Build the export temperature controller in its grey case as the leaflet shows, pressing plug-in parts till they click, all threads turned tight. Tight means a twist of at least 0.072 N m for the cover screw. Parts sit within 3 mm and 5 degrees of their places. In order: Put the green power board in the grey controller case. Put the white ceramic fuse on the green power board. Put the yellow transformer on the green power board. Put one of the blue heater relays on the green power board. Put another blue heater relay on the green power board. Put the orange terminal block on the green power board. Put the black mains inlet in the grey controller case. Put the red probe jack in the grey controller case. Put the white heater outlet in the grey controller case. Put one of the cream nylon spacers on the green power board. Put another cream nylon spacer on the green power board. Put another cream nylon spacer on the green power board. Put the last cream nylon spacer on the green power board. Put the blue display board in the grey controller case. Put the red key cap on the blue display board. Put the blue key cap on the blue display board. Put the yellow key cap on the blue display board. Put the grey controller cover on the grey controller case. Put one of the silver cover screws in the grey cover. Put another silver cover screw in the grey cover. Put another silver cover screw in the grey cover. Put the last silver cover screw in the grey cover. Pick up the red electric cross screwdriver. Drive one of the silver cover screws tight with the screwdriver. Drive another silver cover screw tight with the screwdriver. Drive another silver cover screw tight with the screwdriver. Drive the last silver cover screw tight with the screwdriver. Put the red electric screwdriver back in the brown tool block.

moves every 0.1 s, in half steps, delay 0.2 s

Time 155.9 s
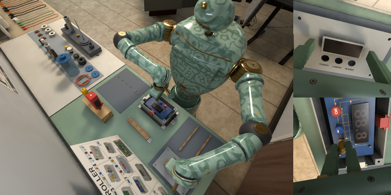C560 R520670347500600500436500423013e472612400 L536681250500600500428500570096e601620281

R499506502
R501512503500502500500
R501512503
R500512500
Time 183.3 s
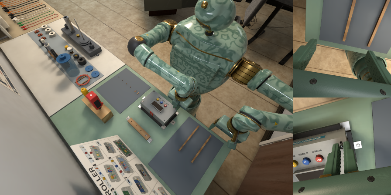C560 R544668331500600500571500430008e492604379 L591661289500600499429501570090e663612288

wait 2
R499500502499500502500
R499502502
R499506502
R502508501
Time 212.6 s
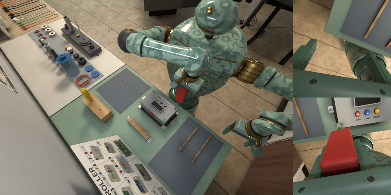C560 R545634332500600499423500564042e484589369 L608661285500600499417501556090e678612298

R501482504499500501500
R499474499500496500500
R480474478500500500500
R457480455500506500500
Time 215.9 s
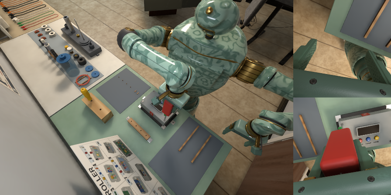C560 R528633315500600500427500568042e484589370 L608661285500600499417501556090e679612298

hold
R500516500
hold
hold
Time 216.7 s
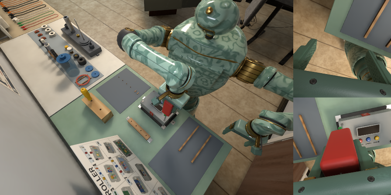C560 R528633315500600500427500568042e484589370 L608661285500600499417501556090e679612298

hold
hold
hold
hold
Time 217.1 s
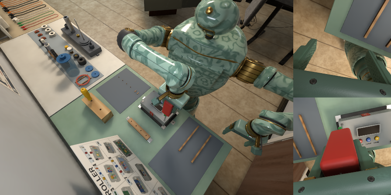C560 R528634315500600500426500568042e484589370 L608661285500600499417501556090e679612298

hold
hold
hold
hold
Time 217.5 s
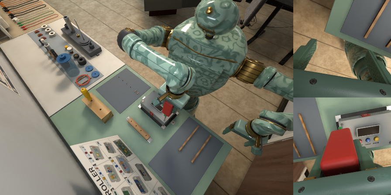C560 R528634314500600500425500566042e484589370 L608661285500600499417501556090e679612298

hold
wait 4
R499510499501494499500
R500504500501486499500
R501498501
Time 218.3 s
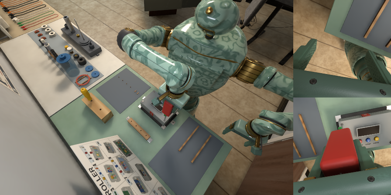C560 R528634315500600500426500567042e484589370 L608661285500600499417501556090e679612298

R501492504500500500500
R501482504
R499474507500498500500
R475474526
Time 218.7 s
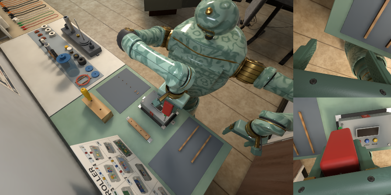C560 R528633315500600500422500563042e484589370 L608661285500600499417501556090e679612298

R448478550500502500500
R427486572500506500500
R416494583500506500500
R412496585500506500500e429516590
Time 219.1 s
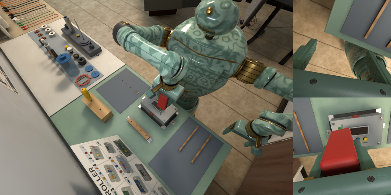C560 R521628322500600500423500563042e479586376 L608661285500600499417501556090e679612298

R415498582503506500500e439518591
R434506565503506500500e460512573
R458512543
R482508521501502501500
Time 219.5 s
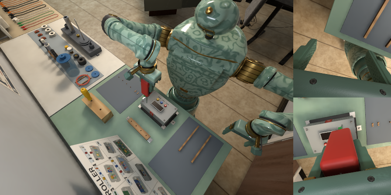C560 R502629340501600499426501567042e464589396 L608661285500600499417501556090e679612298

R496502507
hold
hold
hold
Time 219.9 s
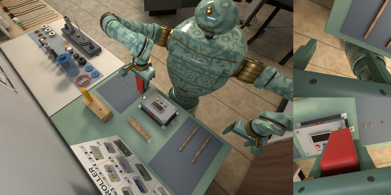C560 R498630344500600500427500568042e460590403 L608661285500600499417501556090e679612298

R500506500
R500516500499498499500
R499518501
R499514501
R500514500
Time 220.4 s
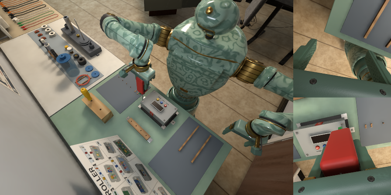C560 R498632344500600500426501568042e460592403 L608661285500600499417501556090e679612298

hold
R499514499500500500500
hold
hold
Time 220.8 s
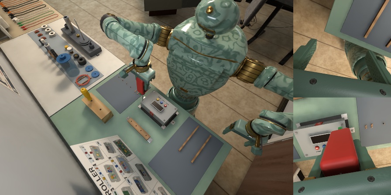C560 R498633344500600499426500567042e460592403 L608661285500600499417501556090e679612298

hold
R497514500
hold
hold
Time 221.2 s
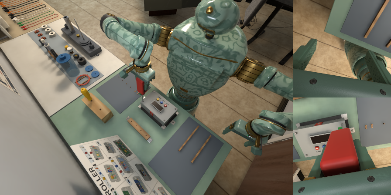C560 R498633344500600500426500567042e460592403 L608661285500600499417501556090e679612298

R499514499
hold
hold
R497514500
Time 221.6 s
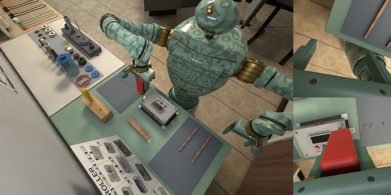C560 R498633344500600499426500567042e460592403 L608661285500600499417501556090e679612298

hold
hold
R499514499
hold
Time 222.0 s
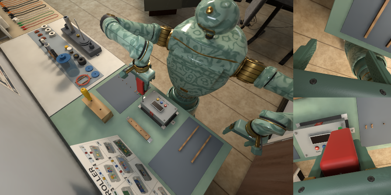C560 R498633344500600499426501567042e460592403 L608661285500600499417501556090e679612298

hold
R497514500
hold
hold
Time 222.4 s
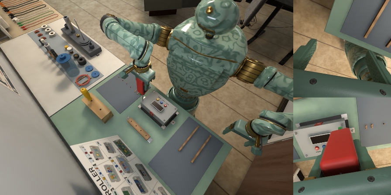C560 R498633344500600500426500567042e460592403 L608661285500600499417501556090e679612298

R499514499
hold
hold
hold
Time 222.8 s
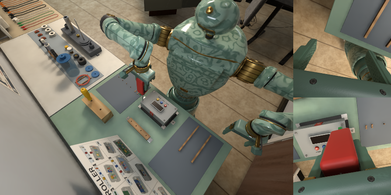C560 R498634344500600499426500567042e459593403 L608661285500600499417501556090e679612298

hold
hold
hold
hold
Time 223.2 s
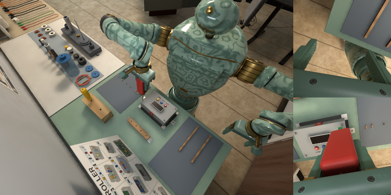C560 R498634344500600500426500567042e459593403 L608661285500600499417501556090e679612298

hold
hold
hold
hold
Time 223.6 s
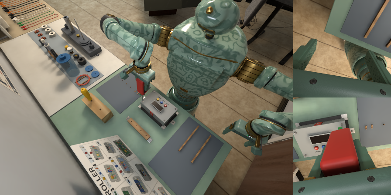C560 R498634344500600500425500566042e460593403 L608661285500600499417501556090e679612298

hold
hold
R497508500499496499500
R497504500499488499500
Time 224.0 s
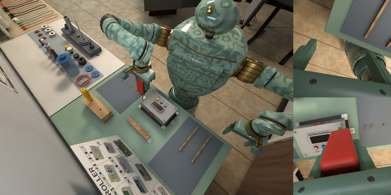C560 R498634344500600500425500566042e460593403 L608661285500600499417501556090e679612298

R500498500500490500500
R503490500
R501480501
R496474501499498501500
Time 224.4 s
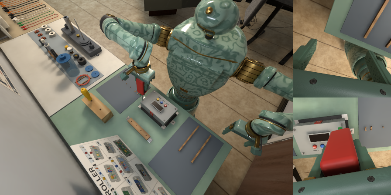C560 R498634344500600500421500561042e460592403 L608661285500600499417501556090e679612298

R469476495
R438478487500502500500
R411484480500504500500
R394492477500504500500
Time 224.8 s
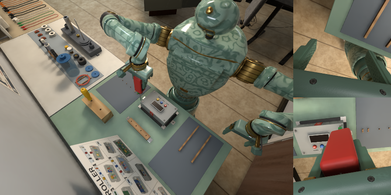C560 R494629343500600499421500561042e460590405 L608661285500600499417501556090e679612298

R389494476499506501500
R388496477499506501500
R387496476499504501500
R389494476499504501500
